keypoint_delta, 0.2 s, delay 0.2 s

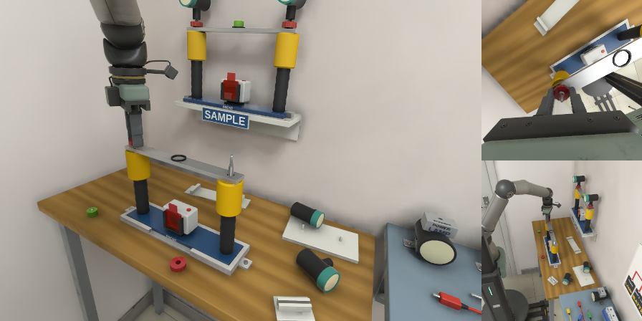R -226 183 528, 0 100 0, 58 0 -81, 30. Base. Camera 394, 3 38 92, 100 -7 0

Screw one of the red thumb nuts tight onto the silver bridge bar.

R500500500527500480474500521 B500500500
